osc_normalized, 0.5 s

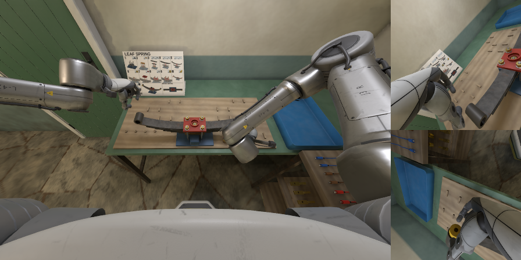R 515 -278 192, 94 -34 6, -2 -23 -97, 26, tips 15 22 122, 17 80 123, 7 47 79, -11 44 70. L 570 281 273, 3 2 -100, -92 39 -2, 21, tips 15 -25 122, 17 -77 123, 7 -47 80, -11 -43 71. Base. Head 0 55. Camera 128 2 692, 57 0 -82, 0 -100 0

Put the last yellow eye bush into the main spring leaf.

[-0.063, -0.152, 0.145, 0.331, -0.039, -0.314, 0.50, 0.000, 0.000, 0.000, 0.000, 0.000, 0.000, 0.000, 0.000, 0.000, 0.000, 0.000, 0.000, -0.102, -0.679, -0.187, 0.179, -0.282, -0.396, 0.48, 0.000, 0.000, 0.000, 0.000, 0.000, 0.000, 0.000, 0.000, 0.000, 0.000, 0.000, 0.000, 0.000, 0.000, 0.000, 0.000, 0.000]
